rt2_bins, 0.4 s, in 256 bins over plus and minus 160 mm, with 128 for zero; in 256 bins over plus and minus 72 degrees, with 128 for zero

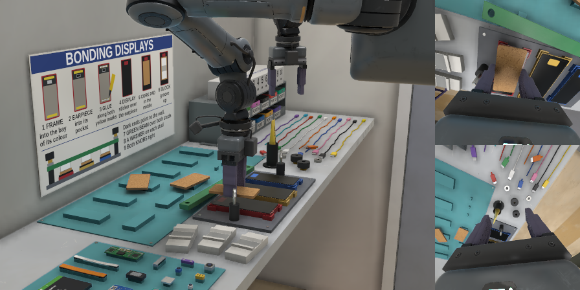R 351 -320 199, 0 -1 -100, -81 -59 1, 74. L 328 100 51, 0 1 -100, 8 -100 -1, 51. Base. Camera -133 1186 476, 40 -87 -27, -91 -42 0

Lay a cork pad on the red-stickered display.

0 128 128 128 128 128 128 56 112 123 119 127 128 122 127 128 128 128
